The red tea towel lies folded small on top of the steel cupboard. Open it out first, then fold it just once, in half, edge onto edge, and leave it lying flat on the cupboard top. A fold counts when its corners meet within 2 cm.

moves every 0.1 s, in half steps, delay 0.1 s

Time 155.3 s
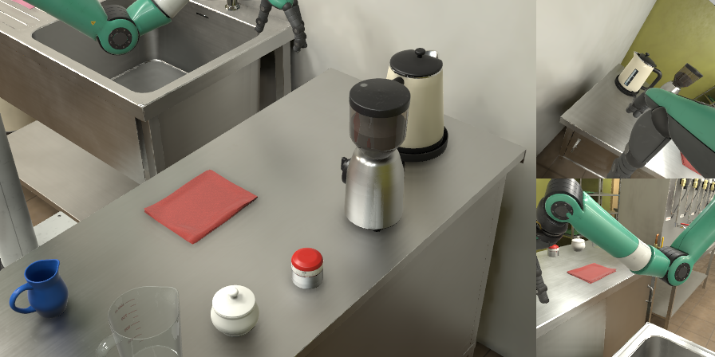C538 R498740710500600500573500432119t521486652i530630654m506630655

hold
Ri499500500m500498500
Ri497500500m500476498
Ri494500500m501446482
Ri493500499m502433454
Rm502451448
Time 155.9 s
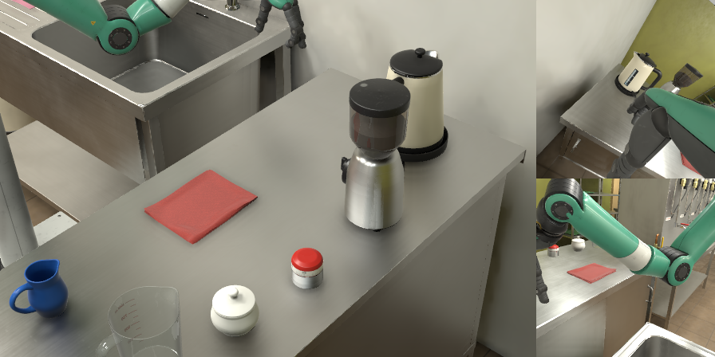C538 R498740710500600500573500432103t521486652i526629653m506589645

Rm502479463
hold
Rm501498492
Ri499499500m500499494
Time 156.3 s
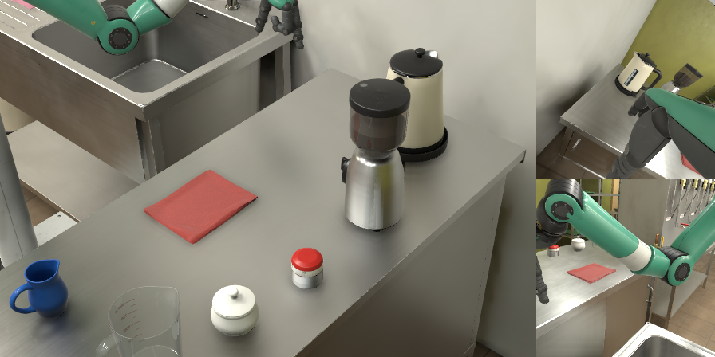C538 R498740710500600500573500432084t521486652i522625654m508555599

R492504484500496500500t500506501i499494500
R481512459500488500500t500511501i500489500
R470518435501480498500t500513501i500492499
R462524419501472498500t500513500i500495498
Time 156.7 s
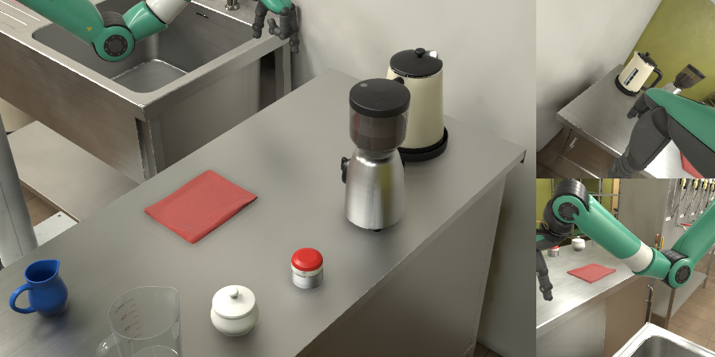C538 R495742704500600500577500437069t522495653i521614656m508554593

R462524413498468499500t500512500i500494499
R462524416498466499500t500513500i500489500
R465522426501466498500t500513500i500487500
R466520430501466498500t500511500i500488500
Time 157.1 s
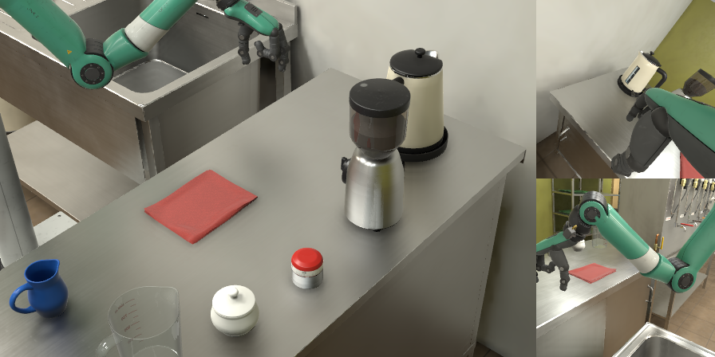C538 R487747686502600500591498458049t522510653i522604655m508554593

R468518431498466499500t500510500i501488500
R470518432498466499500t500509500i501488500
R470520435501466498500t500509500i500495500
R471520436501466498500t500508500i500496500
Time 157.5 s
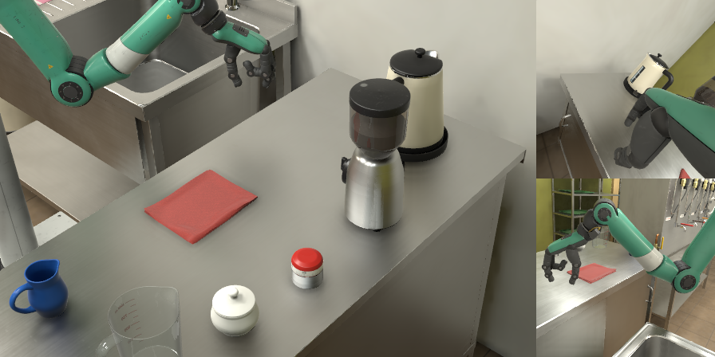C538 R480751670503600500599497484029t522522653i522590655m508554593

R471518436500466500500t500505499i501492499m500500498
R471518436498464499500t500499500i500498500m500501500
R470518435500464497500t500501500i500498500
R470520432501466498500t501512498i501490498m500500498
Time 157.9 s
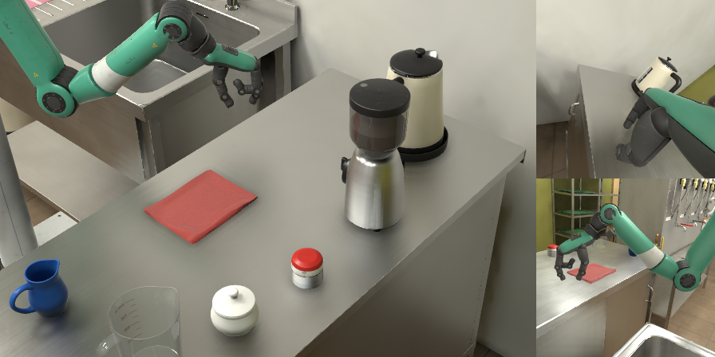C538 R473756656505600501599495512022t521527653i523585654m508554592

R469520429500466500500t500502500i500501500m500500501
R468520428500466500500m500500501
R464522423500466500500i499507501
R462524419500466500500
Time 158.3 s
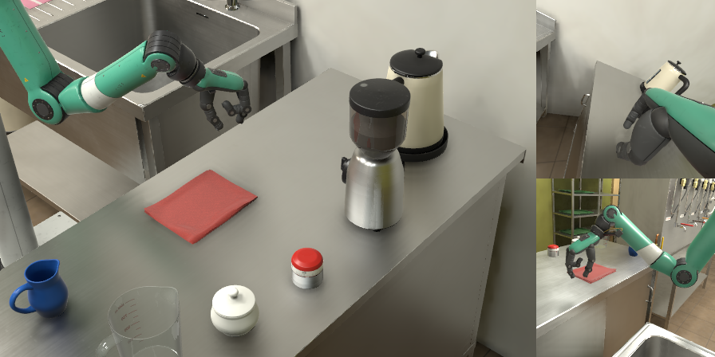C538 R466760640506600503592494538019t522531653i523585654m508554593

R462524416500468500500
R462524413498472499500
R464522420498480499500
R468520431
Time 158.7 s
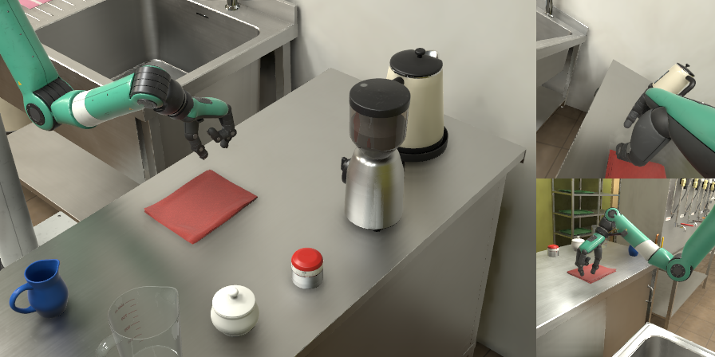C538 R457766622506600504581492558021t521529653i523587654m508555593

R475516444499498502500
R481512457
R488506473
hold
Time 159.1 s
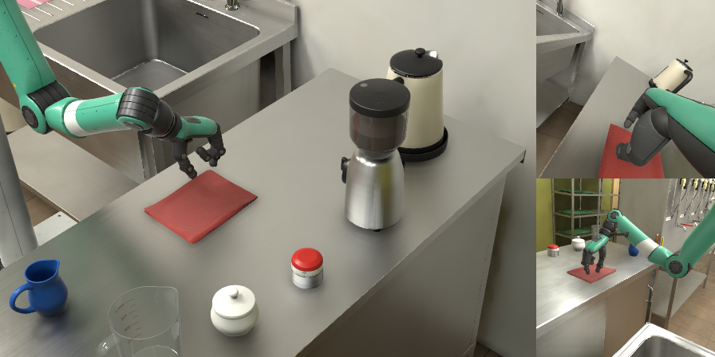C538 R452769610506600505580492560021t521529653i523587654m508555593

R500500500
hold
hold
R501506506499496502500
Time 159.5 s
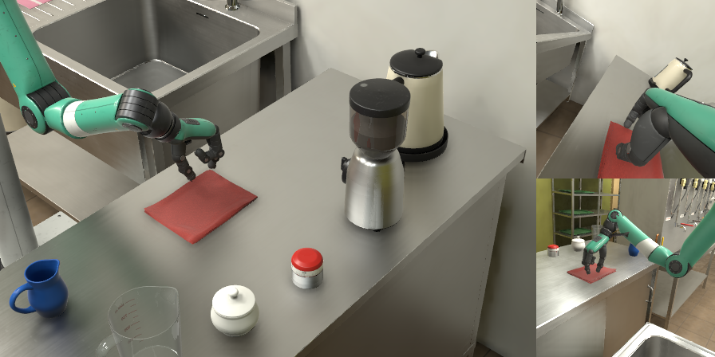C538 R452769609506600504580493560021t521529653i523587654m508555593

R500514510500488503500
R501520511500486503500
R501520511499488502500
R500518510499492502500
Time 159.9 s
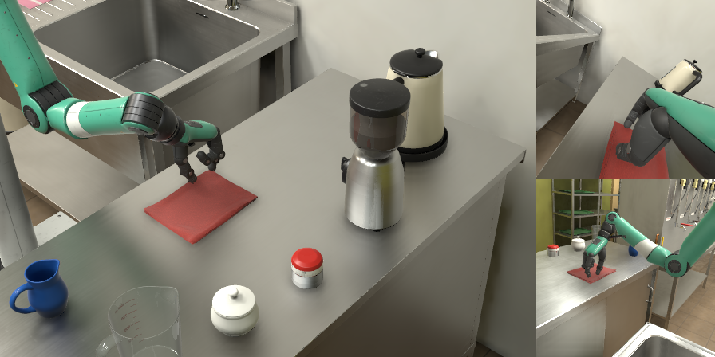C538 R452773612504600504575494566021t521529653i523587654m508555593

R501516506
R500510503
R499504502
hold
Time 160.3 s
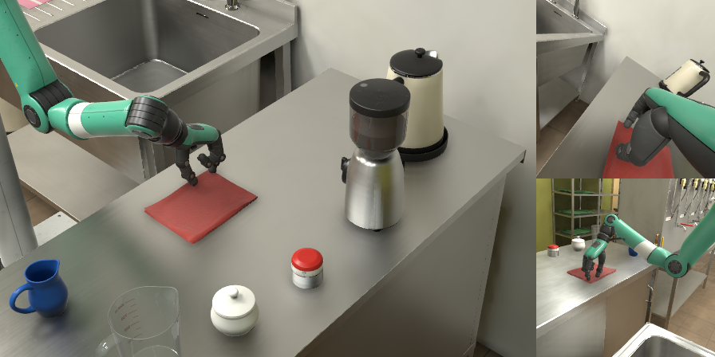C538 R452775613503600504573495568021t521529653i523587654m508555593

hold
R497504498t500503500i500498500
R494504495501500498500t500505500i500496500
R492504494502500497500
R492504494t500503500i500496500
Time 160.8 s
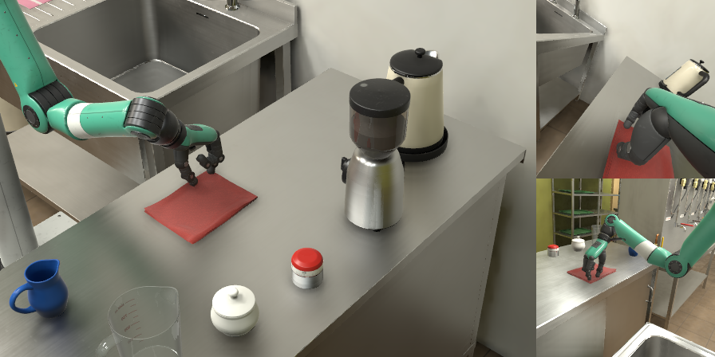C538 R451775612504600504573494568016t521533653i523584655m508555593

R492504494504500498500t500503500i500496500
R492504494505500497500i500496500
R492504494t500501501i500496500
R492504494t500501501i500496500
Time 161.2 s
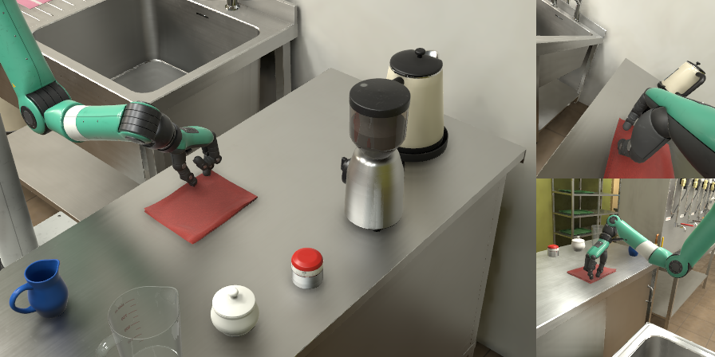C538 R450775611506600506573491568009t521538652i523580655m508555593

R492504494501502498500t500501501i500496500
R492504494t500501501i500496500
Rt500501501i500496500
Rt500502501i501496500
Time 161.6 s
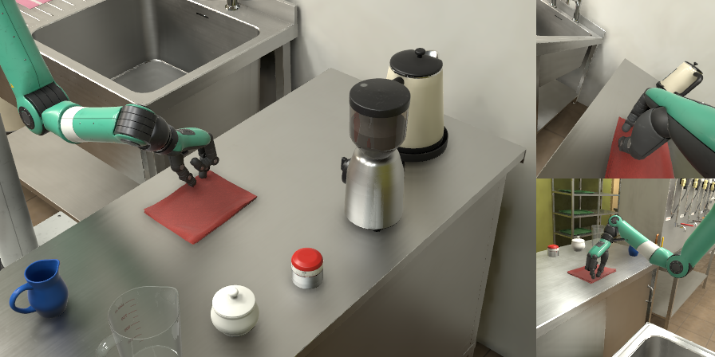C538 R448775609507600507573490567001t521543653i524575655m508555593

Rt500502500i501495500
Rt500503500i501495500
Rt500504500i500496500
Ri500495500
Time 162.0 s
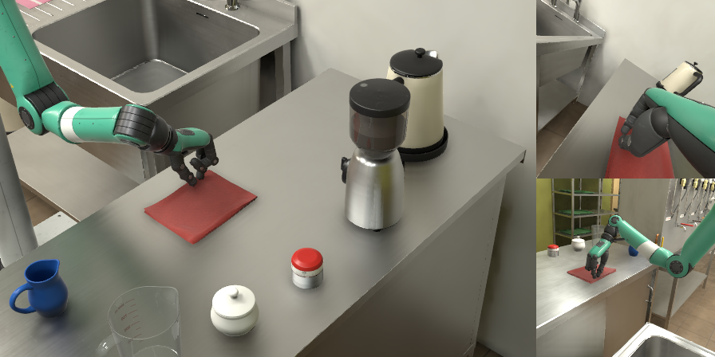C538 R448775609507600507573490567000t521546653i525570655m508555593

Rt500503500i500495500
Rt500503500i501495499
Rt500504500i501494498
R501498498499504502500i501495499
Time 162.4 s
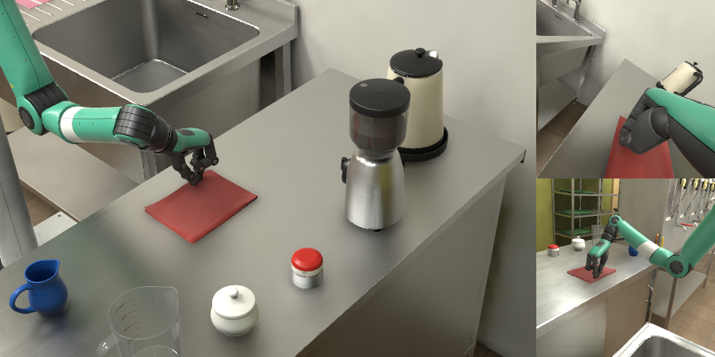C538 R448775609507600507573490567000t521549653i525565655m508555593

R508484493496516505500t500505500
R512474492497526508500t500506500
R512470492495528506500t501506498m500500499
R512470492495528506500t501511496i501490497m500500496
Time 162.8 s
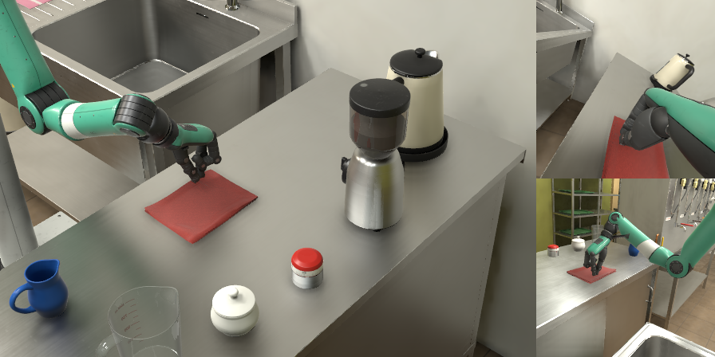C538 R450771608503600504582495557000t521550655i525566656m508555593

R512470492495526506500t501515495i502485495
R511476493496520505500t501505498i501494498m500500496
Rt501501500i500499500
Rm500500501
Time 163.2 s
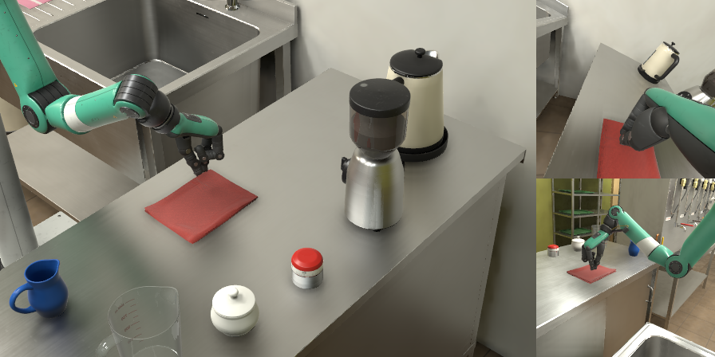C538 R452766606500600500591500542000t521549654i525564655m508555589

Rt500502499i500501500m500500503
hold
Rm500500503
hold
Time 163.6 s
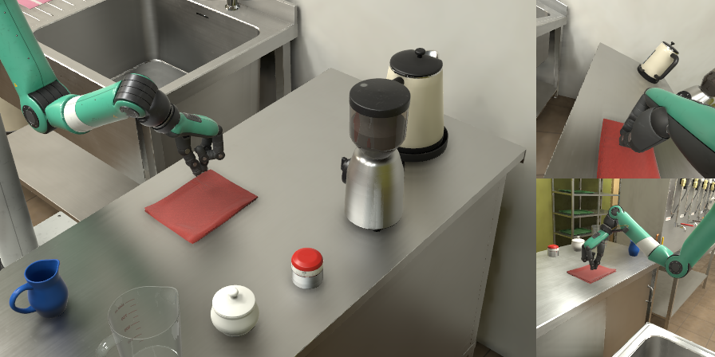C538 R452766606500600500591500542000t520548654i525564655m508555591

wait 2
Ri500502501
Rt501503499
hold
Rt501505498i501497499m500500499
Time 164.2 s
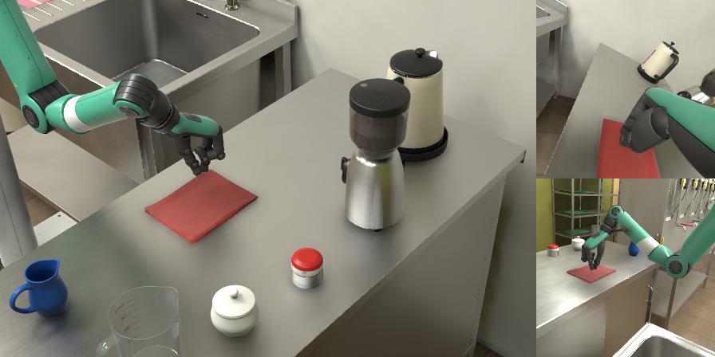C538 R452766606500600500591500542000t521549654i525566656m508555593

Ri501496499m500500497
Rt500505499m500500496
R499508507500488500500t500499500i499501500m500500498
R500516516501476498500t500488500i498512500m500500501
R501518518502470497500t501482500i498518500m500500504
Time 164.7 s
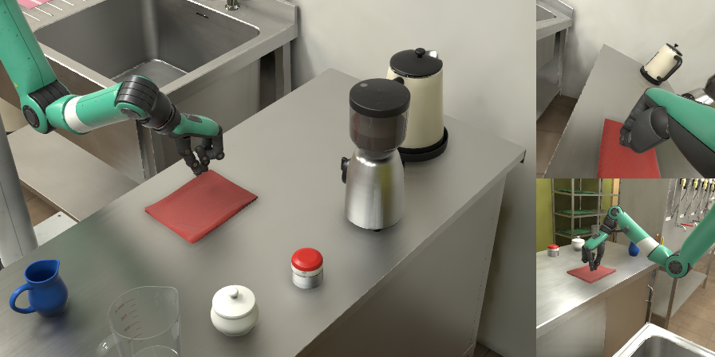C538 R452767607500600500588500548000t521548653i525566655m508555589

R499516517502470497500t500481500i497522500
R499518517502474497500t500488500i498513499
R499518517501480498500
R498512512500488500500
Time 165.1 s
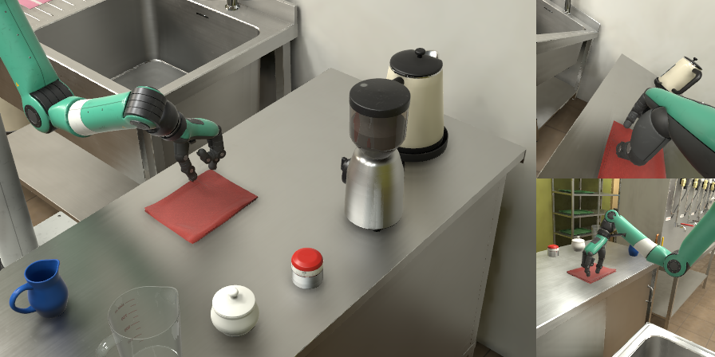C538 R452771611502600502576497565021t521530653i523587655m509555593

hold
R502500501
hold
R500500500
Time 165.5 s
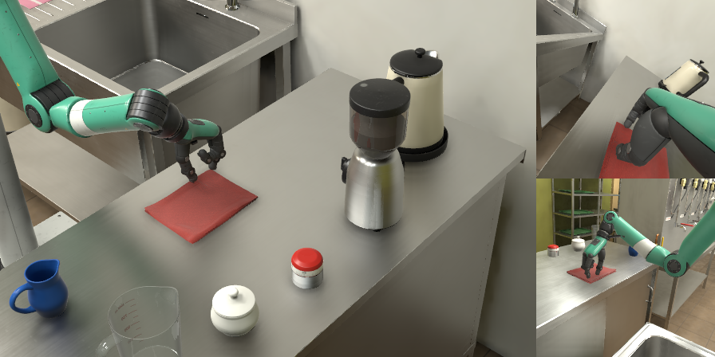C538 R452772612502600502573497568022t521528653i522587655m509555593

R498508499501500498500
R498516499
R500516500
R501512498
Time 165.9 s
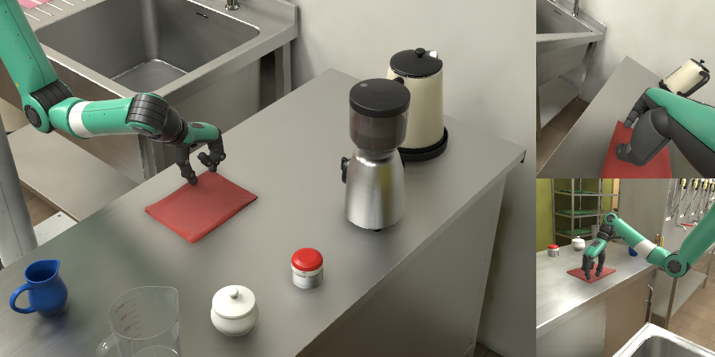C538 R452774612503600503573496568022t521528653i522587655m509555593

R500506500
Rt500501500
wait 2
R497504498501498498500t500505500i500495500
R495504496
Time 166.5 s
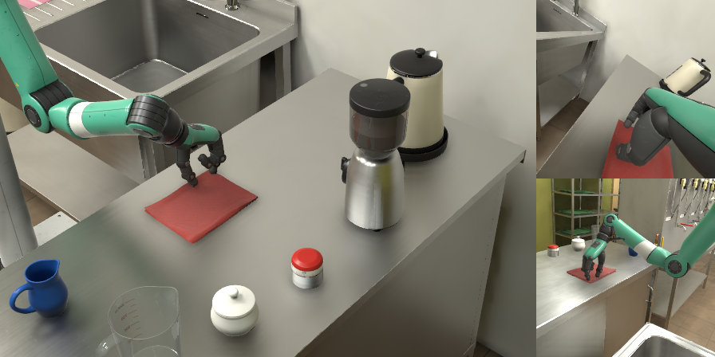C538 R452775612502600502573497568022t521529653i522587655m509555593

R494504495503500500500t500505500i501495500
R492504494t500504500i501494500
R493504492502500497500t500504500
R493504492t500503500i500494500
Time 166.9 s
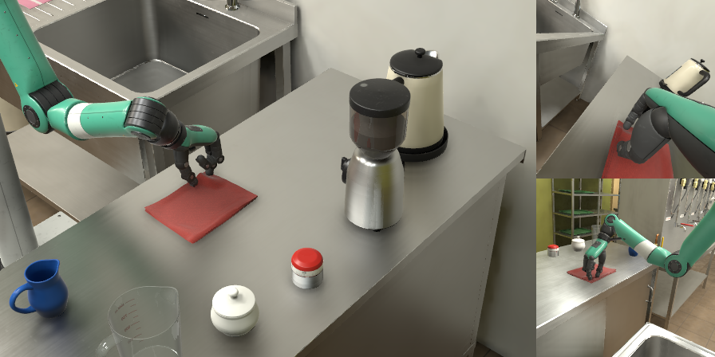C538 R451775611503600503573496568013t521535653i523582655m509555593

R492504494502500497500t500503500i500494500
R494504495t500502501i501494500
R492504494t500502501i501493500
R492504494t500503501i501493500
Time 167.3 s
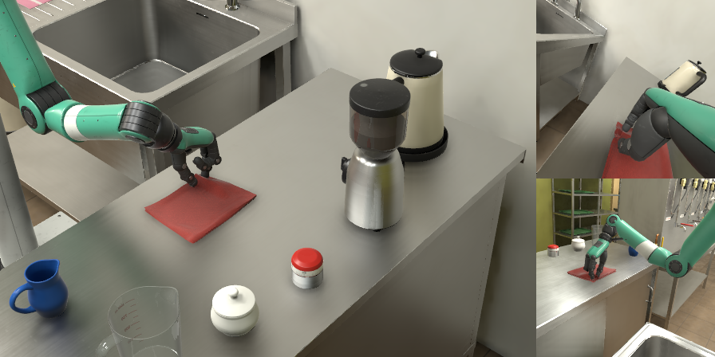C538 R449775610505600505573493568005t521540653i524576655m509555593

Rt500504500i501493499
Rt500505500i501492499
Rt500505500i501493499
Rt500505500
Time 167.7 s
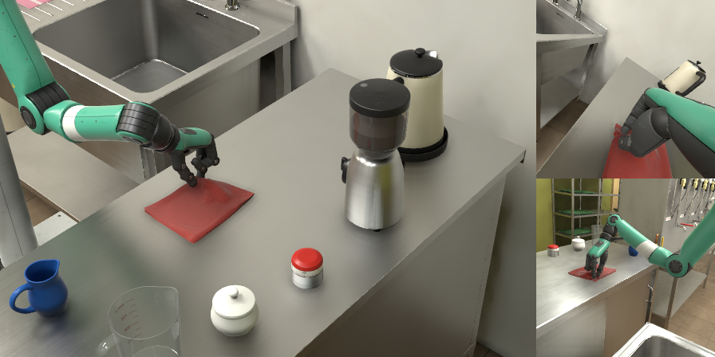C538 R449775609505600505573493568000t521544653i525569655m509555593

Rt500506500i501494499
Rt500504499
Rt501510497i502490497m500500497
Rt501516495i502484495m500499496
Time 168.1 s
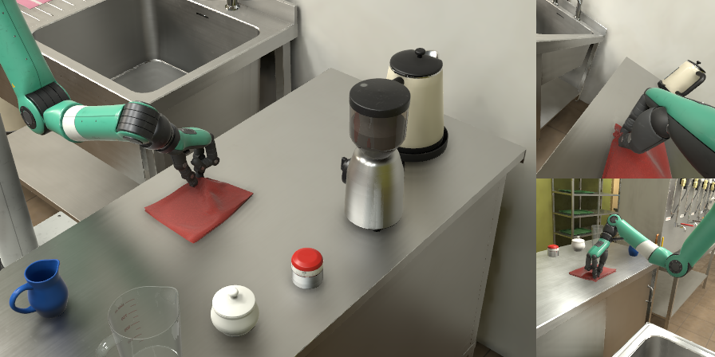C538 R449775609505600505573493568000t521546655i525567656m509555593

Rt501517495i502484495
Rm500500496
Rm500500496
Rm500500496
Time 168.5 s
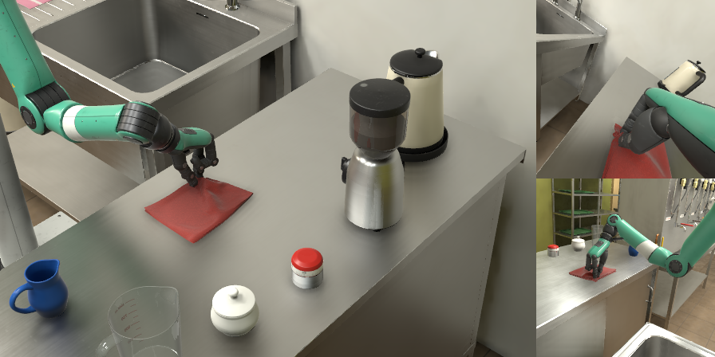C538 R449775609505600505573493568000t521546654i525566655m509554589

Rt501517495m500500496
Rm500500496
Rm500500496
Rm500500496
